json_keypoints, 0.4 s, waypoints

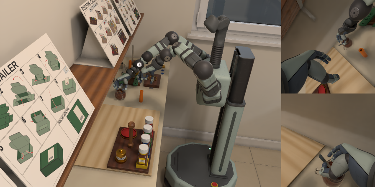R 605 108 77, -2 60 -80, 100 5 2, 12, tips 14 22 91, 14 57 92, 6 37 62, -8 34 55. L 442 198 211, 0 0 -100, -100 1 0, 46, tips 13 -10 104, 20 -69 106, 5 -69 105, -9 -34 55. Base. Camera 330 1644 977, 8 -86 -51, -99 -13 6
{"right": {"points": [607.3, 36.0, 172.6, 589.0, 107.2, 76.4, 620.9, 108.9, 76.9], "thumb": [14.2, 22.4, 90.9], "index": [14.3, 56.8, 91.5], "middle": [5.6, 36.9, 62.4], "ring": [-8.1, 33.7, 55.0]}, "left": {"points": [441.8, 198.1, 330.5, 408.7, 198.6, 210.5, 475.1, 198.1, 210.5], "thumb": [13.0, -9.6, 104.5], "index": [19.9, -68.6, 105.5], "middle": [5.2, -68.8, 105.2], "ring": [-8.7, -34.2, 55.4]}, "base": [0.0, 0.0, 0.000]}

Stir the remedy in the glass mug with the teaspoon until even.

{"right": {"points": [607.4, 42.3, 163.8, 588.5, 113.5, 67.8, 620.5, 115.3, 68.1], "thumb": [14.2, 21.4, 91.0], "index": [14.1, 57.2, 91.4], "middle": [5.6, 37.0, 62.6], "ring": [-8.1, 33.8, 54.9]}, "left": {"points": [441.7, 198.1, 330.5, 408.4, 198.7, 210.5, 475.1, 198.2, 210.5], "thumb": [12.9, -9.8, 104.5], "index": [19.9, -68.8, 105.5], "middle": [5.1, -68.6, 105.1], "ring": [-8.7, -34.2, 55.5]}}
